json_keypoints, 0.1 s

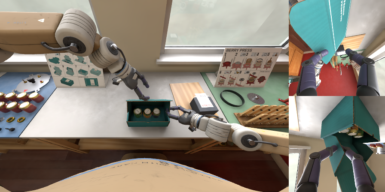R 371 -142 928, 66 53 -53, -63 78 0, 0, tips 0 -6 145, 0 9 147. L 390 -14 1063, 11 -54 -83, 99 0 13, 46, tips 0 31 146, 0 -31 147. Base. Head 0 52. Camera 94 -2 1403, 62 0 -79, 0 -100 0
{"right": {"points": [291.4, -206.3, 991.7, 377.1, -150.2, 928.3, 364.5, -134.6, 928.4], "thumb": [0.0, -6.2, 144.6], "index": [0.0, 9.2, 147.2]}, "left": {"points": [376.5, 51.3, 1163.1, 422.8, -13.5, 1067.5, 357.3, -13.6, 1058.7], "thumb": [0.0, 31.4, 146.1], "index": [0.0, -31.3, 147.0]}, "base": [0.0, 0.0, 0.000], "head": [0.001, 0.901]}

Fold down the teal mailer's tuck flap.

{"right": {"points": [292.0, -205.9, 990.3, 377.0, -149.5, 926.4, 364.4, -134.0, 926.5], "thumb": [0.0, 1.4, 141.6], "index": [0.0, -12.9, 134.2]}, "left": {"points": [357.2, 46.3, 1148.1, 407.8, -19.3, 1055.1, 342.0, -18.9, 1043.1], "thumb": [0.0, 31.4, 145.8], "index": [0.0, -32.0, 146.4]}, "base": [0.1, -0.1, 0.000], "head": [0.004, 0.899]}
